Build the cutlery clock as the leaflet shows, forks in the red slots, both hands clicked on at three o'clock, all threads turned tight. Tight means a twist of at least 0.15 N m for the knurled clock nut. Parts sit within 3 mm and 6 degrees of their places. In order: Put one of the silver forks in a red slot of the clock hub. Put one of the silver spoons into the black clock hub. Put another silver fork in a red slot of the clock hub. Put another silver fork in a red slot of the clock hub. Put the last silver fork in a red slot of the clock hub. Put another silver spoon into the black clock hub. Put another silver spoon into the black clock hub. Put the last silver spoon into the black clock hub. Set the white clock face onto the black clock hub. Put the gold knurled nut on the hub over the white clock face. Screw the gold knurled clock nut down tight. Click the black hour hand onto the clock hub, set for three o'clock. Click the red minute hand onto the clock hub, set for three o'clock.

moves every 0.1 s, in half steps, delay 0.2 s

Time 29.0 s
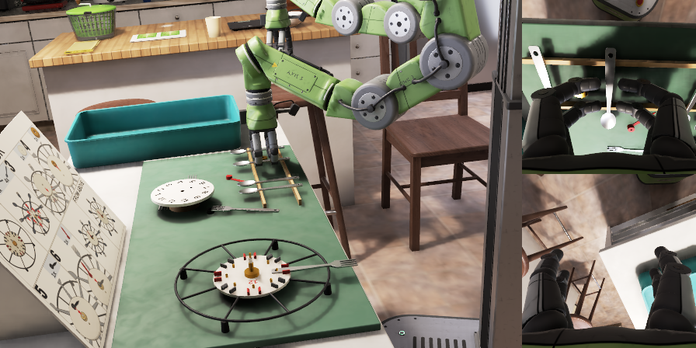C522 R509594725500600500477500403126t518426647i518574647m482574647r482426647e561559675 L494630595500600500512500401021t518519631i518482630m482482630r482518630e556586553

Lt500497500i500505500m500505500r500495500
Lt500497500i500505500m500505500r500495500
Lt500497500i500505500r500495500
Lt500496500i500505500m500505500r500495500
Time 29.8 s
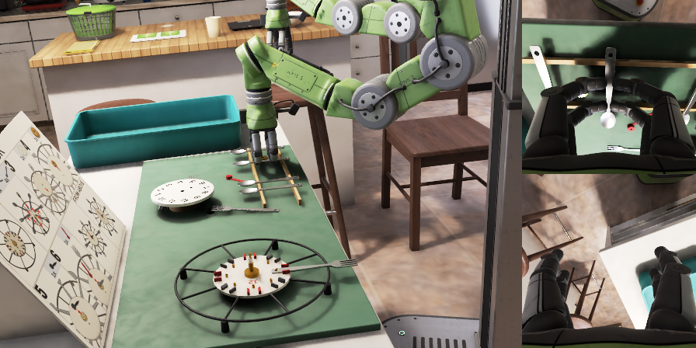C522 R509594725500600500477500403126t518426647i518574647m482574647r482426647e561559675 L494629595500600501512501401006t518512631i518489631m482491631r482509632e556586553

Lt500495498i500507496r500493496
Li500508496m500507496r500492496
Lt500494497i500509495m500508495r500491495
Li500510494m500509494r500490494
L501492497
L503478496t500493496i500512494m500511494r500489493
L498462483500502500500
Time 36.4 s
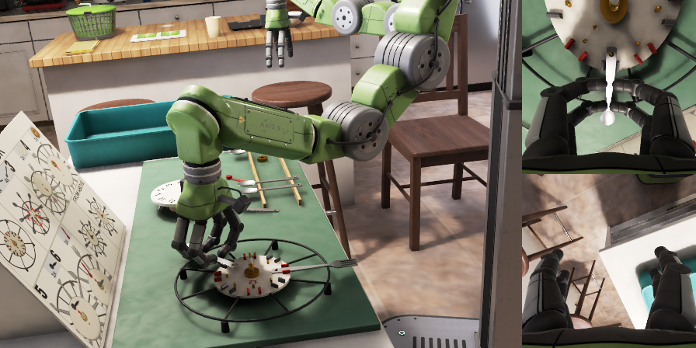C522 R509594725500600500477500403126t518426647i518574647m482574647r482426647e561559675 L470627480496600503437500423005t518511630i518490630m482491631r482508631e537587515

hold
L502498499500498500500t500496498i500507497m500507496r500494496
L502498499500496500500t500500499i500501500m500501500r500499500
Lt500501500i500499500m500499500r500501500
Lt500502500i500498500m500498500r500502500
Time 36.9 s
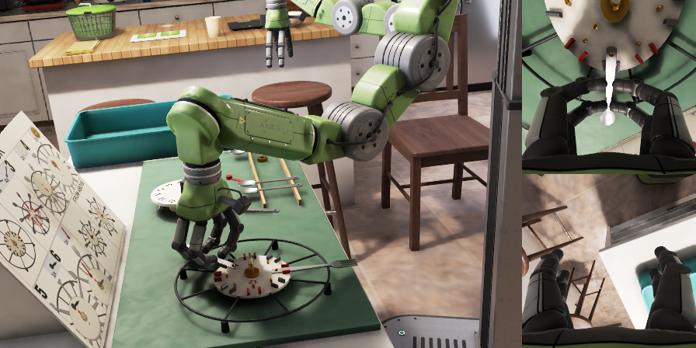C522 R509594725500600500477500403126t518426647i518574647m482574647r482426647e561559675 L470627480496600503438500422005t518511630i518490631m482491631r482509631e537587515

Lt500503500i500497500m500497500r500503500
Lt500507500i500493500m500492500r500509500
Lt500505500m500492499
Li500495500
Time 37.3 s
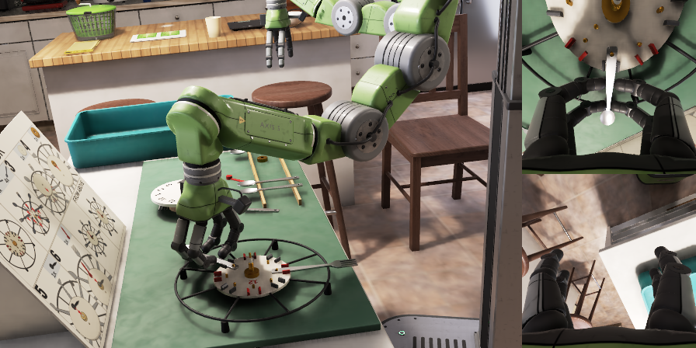C522 R509594725500600500477500403126t518426647i518574647m482574647r482426647e561559675 L470627480496600503438500422012t518515630i518487630m482488631r482512631e537587515

Lr500503499
hold
L503490501
L503476501
L499464514500504500500
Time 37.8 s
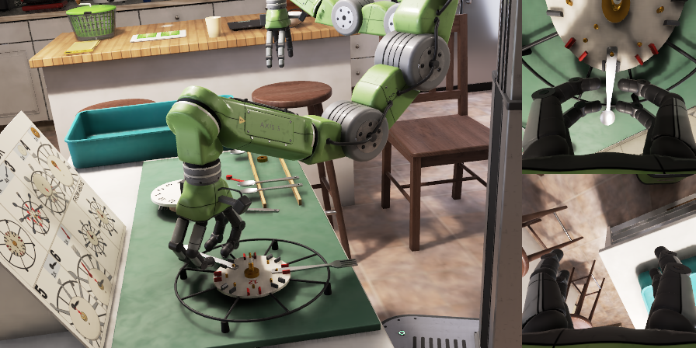C522 R509594725500600500477500403126t518426647i518574647m482574647r482426647e561559675 L470627480496600503438500422020t518518630i518482631m482482630r482518630e537587515

L494456535500510500500
L489458569500520500500
L482468600499528498500
L477480620499532498500
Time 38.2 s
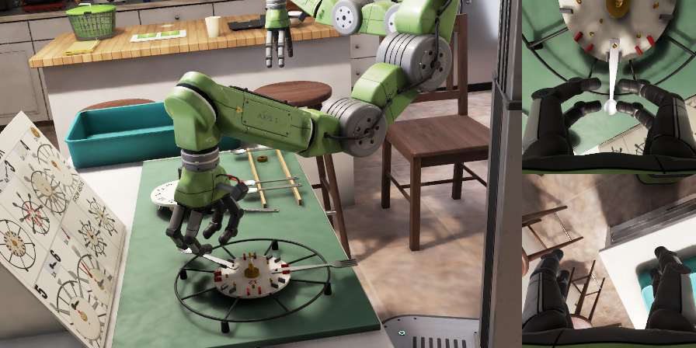C522 R509594725500600500477500403126t518426647i518574647m482574647r482426647e561559675 L469620485496600503434500425020t518518630i518482631m482482630r482518630e536584518

L475488628499534498500
L475494628499534498500
L476496626499536498500
L476498626500536500500
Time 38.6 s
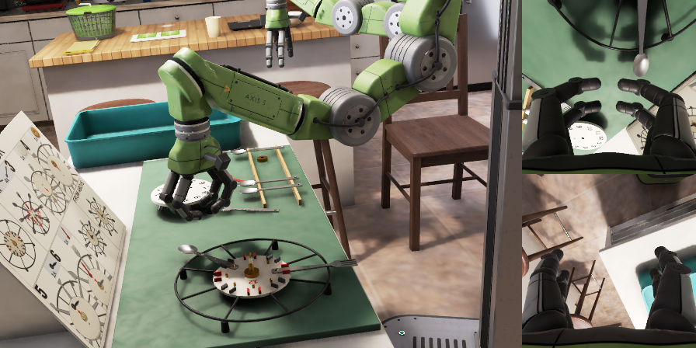C522 R509594725500600500477500403126t518426647i518574647m482574647r482426647e561559675 L464616510498600502419499441020t518518630i518482631m482482630r482518630e535582528

L476498626500534500500
L477500628500534500500
L477500628500536500500
L478504625500534500500
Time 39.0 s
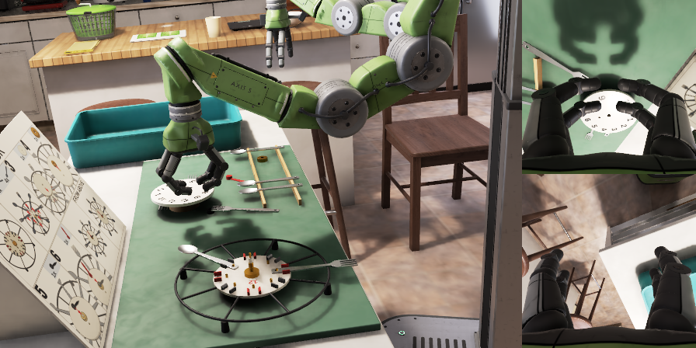C522 R509594725500600500477500403126t518426647i518574647m482574647r482426647e561559675 L459616536499600501407500463020t518518630i518482631m482482630r482518630e531581539

L476506621500532500500
L481514605500528500500
L486520584500524500500
L490522555501516502500
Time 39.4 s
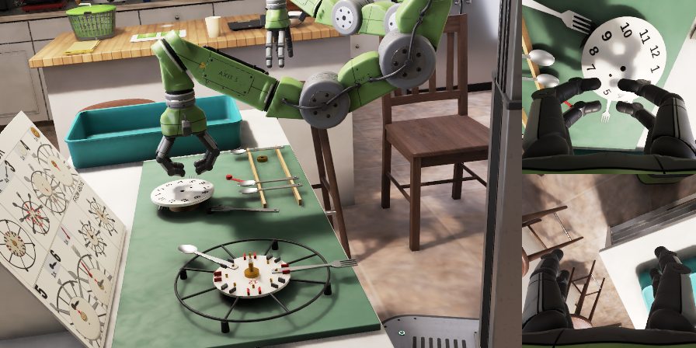C522 R509594725500600500477500403126t518426647i518574647m482574647r482426647e561559675 L454618561500600500401500487020t518518630i518482631m482482630r482518630e525579549

L496520527501508502500
L499514507
hold
hold
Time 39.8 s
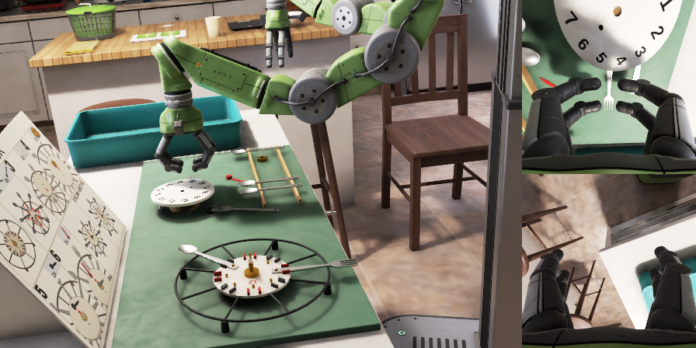C522 R509594725500600500477500403126t518426647i518574647m482574647r482426647e561559675 L452622572500600500400500496020t518518630i518482631m482482630r482518630e524580553

hold
hold
hold
L502510499500502500500
L503522501
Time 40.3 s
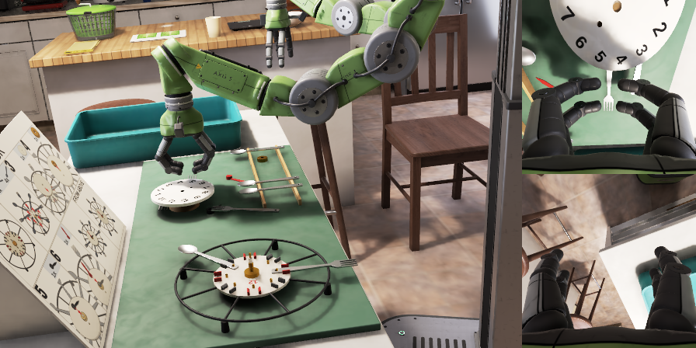C522 R509594725500600500477500403126t518426647i518574647m482574647r482426647e561559675 L452623572500600500400500496020t518518630i518482631m482482630r482518630e524580553

L503538501
L502542499
L502536499
L502522499
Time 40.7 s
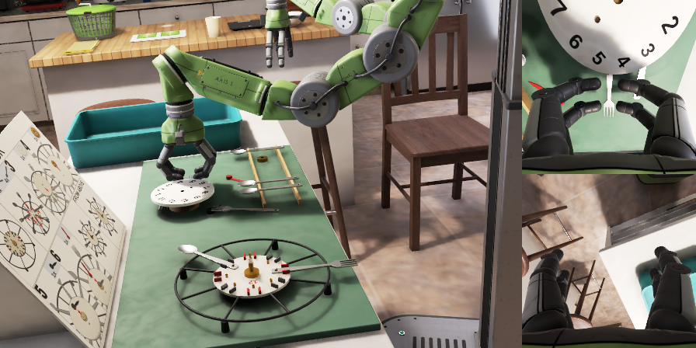C522 R509594725500600500477500403126t518426647i518574647m482574647r482426647e561559675 L452630572500600500400500497020t518518630i518482631m482482630r482518630e525582553

L502512499
hold
hold
hold
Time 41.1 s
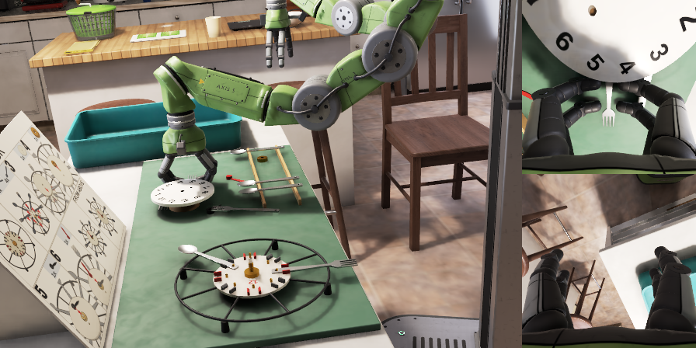C522 R509594725500600500477500403126t518426647i518574647m482574647r482426647e561559675 L452633572500600500400500497020t518518630i518482630m482482630r482518630e525583553

hold
Lt500494500i500505500m500505500r500495500
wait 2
Lt500497500i500505500m500505500r500495500
Li500505500m500505500r500495500
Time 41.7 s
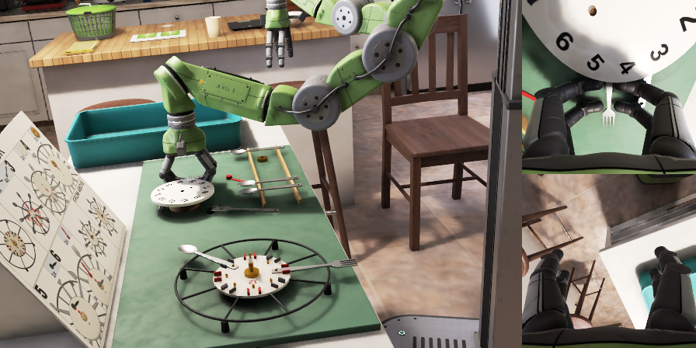C522 R509594725500600500477500403126t518426647i518574647m482574647r482426647e561559675 L452633572500600500400500497011t518513630i518486630m482486630r482514630e525583553

Lt500498500i500505500
Lt500497500i500505500m500505500r500495500
Lt500501500i500499500m500505500r500495500
Li500499500m500505500r500495500
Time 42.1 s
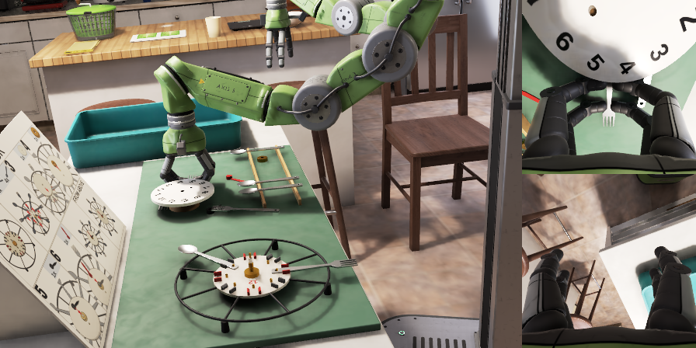C522 R509594725500600500477500403126t518426647i518574647m482574647r482426647e561559675 L452633572500600500400500497005t518511631i518490631m482491630r482509630e525583553

Lt500499499i500504498m500502498r500497498
Lt500496498i500507497m500506496r500494496
Lt500495497i500508496r500493495
Li500508496m500507496
Lt500495497i500509495m500508495r500492495
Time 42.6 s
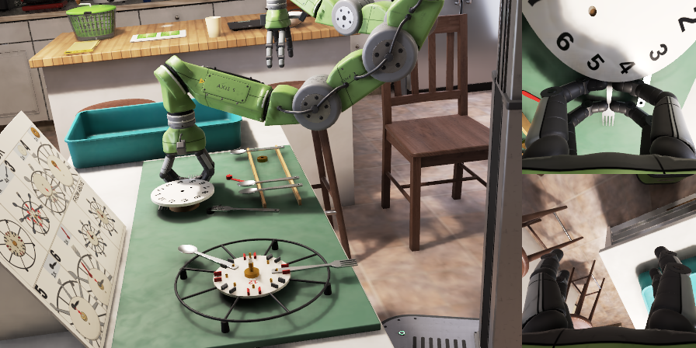C522 R509594725500600500477500403126t518426647i518574647m482574647r482426647e561559675 L452633572500600500400500497005t518511630i518490630m482492631r482509631e525583553

Lt500494497i500510495m500509495r500491495
Li500511494m500510494r500490494
Lt500493496r500489493
L504498503i500512493m500511493
L504494512t500492495i500513492m500512492r500488492
L504492529
L505494547
L506486546
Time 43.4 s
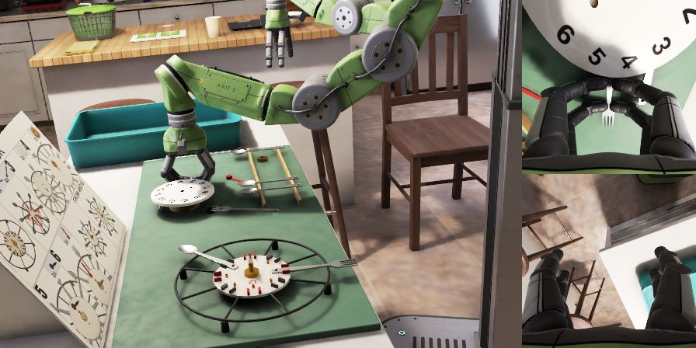C522 R509594725500600500477500403126t518426647i518574647m482574647r482426647e561559675 L452632575500600500400500497005t518511630i518490630m482492631r482509631e525583554

L505470531
L502450512
L503440496500498500500
L505442470500488500500
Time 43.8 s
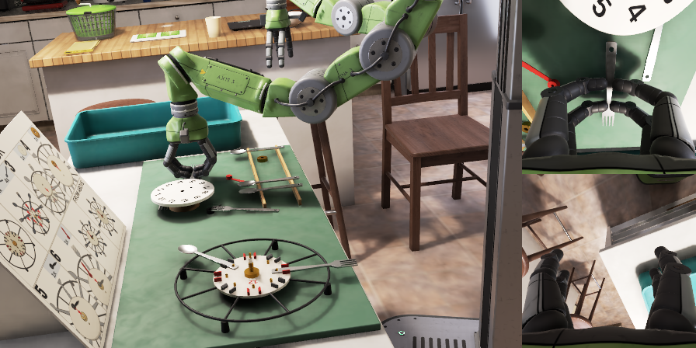C522 R509594725500600500477500403126t518426647i518574647m482574647r482426647e561559675 L453627583500600500400500497005t518511630i518490630m482492631r482509631e524580558

L508456437500476500500
L510470402502464499500
L513480378502454499500
L513488366499448498500
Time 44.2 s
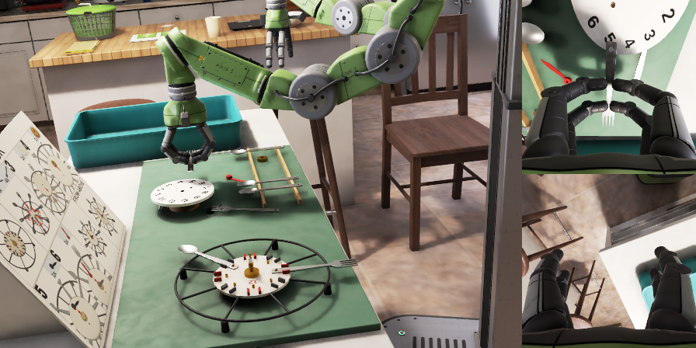C522 R509594725500600500477500403126t518426647i518574647m482574647r482426647e561559675 L454618572499600500402499482005t518511630i518490630m482492631r482509631e525578553

L515496361499446498500
L515498361499446498500
L514500364500448500500
L514500364500448500500
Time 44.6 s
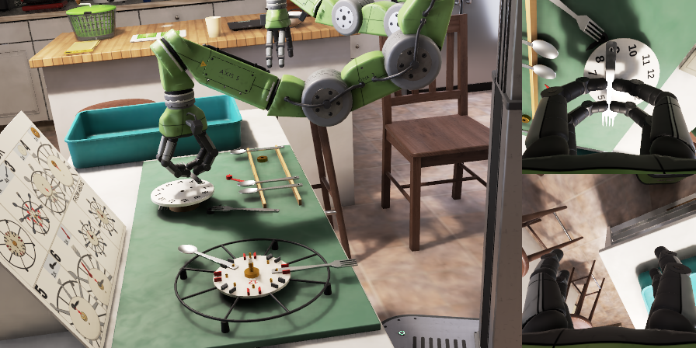C522 R509594725500600500477500403126t518426647i518574647m482574647r482426647e561559675 L456616544500600501415500447005t518511630i518490630m482492631r482509631e529578541

L514500364497446499500
L514498364497446499500
L514498364500448500500
L513498362500448500500
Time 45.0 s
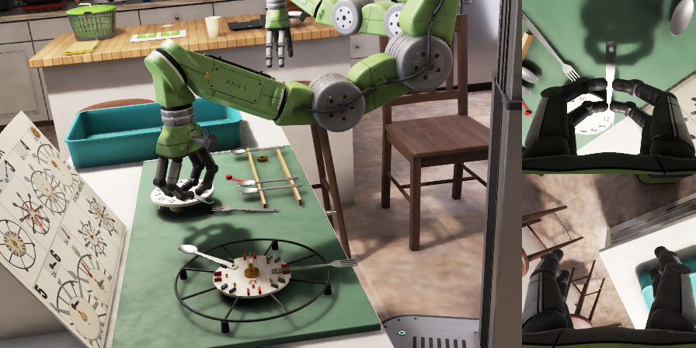C522 R509594725500600500477500403126t518426647i518574647m482574647r482426647e561559675 L459616516500600500441500419005t518511630i518490630m482492631r482509631e531577530

L514500364498446501500
L515502365498446501500
L515506365498448501500
L514514377498452501500
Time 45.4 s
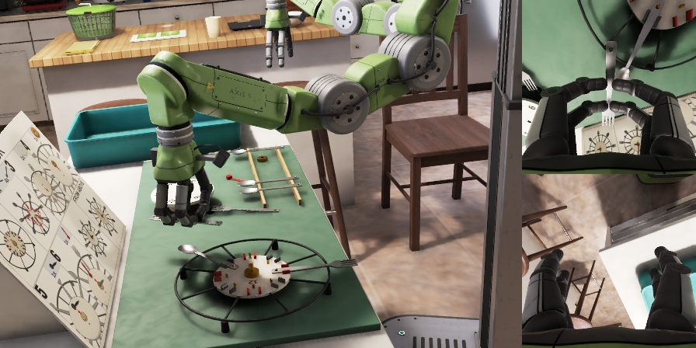C522 R509594725500600500477500403126t518426647i518574647m482574647r482426647e561559675 L461617488500600501476501403005t518511630i518490630m482492631r482509631e530574517

L510522395498460501500
L507528424497470499500
L505528454498482501500
L504524482498492501500
